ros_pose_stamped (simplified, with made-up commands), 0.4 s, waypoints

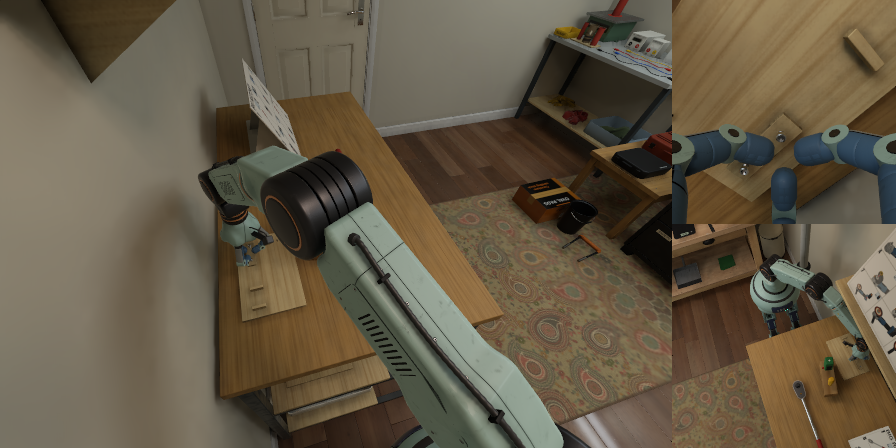R 567 288 50, -1 0 -100, -25 97 0, 16, tips 0 -16 132, 14 8 132, -14 8 132. Base. Head -16 48. Camera 47 189 702, 64 -18 -74, -27 -96 0
pose: {position: {x: 0.5666, y: 0.2877, z: 0.0499}, orientation: {x: 0.126, y: -0.992, z: 0.000, w: 0.003}}
gripper: {position: 0.0162}
thumb: {thumb_x: 0.0000, thumb_y: -0.0162, thumb_z: 0.1323}
index: {index_x: 0.0138, index_y: 0.0084, index_z: 0.1324}
middle: {middle_x: -0.0138, middle_y: 0.0080, middle_z: 0.1322}
base: {forward: 0.0000, left: 0.0000, turn_left: 0.000}
head: {pan: -0.271, tilt: 0.839}

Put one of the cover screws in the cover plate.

pose: {position: {x: 0.5717, y: 0.2886, z: 0.0198}, orientation: {x: 0.124, y: -0.992, z: 0.002, w: -0.001}}
gripper: {position: 0.0163}
thumb: {thumb_x: 0.0000, thumb_y: -0.0157, thumb_z: 0.1316}
index: {index_x: 0.0140, index_y: 0.0086, index_z: 0.1326}
middle: {middle_x: -0.0144, middle_y: 0.0084, middle_z: 0.1322}
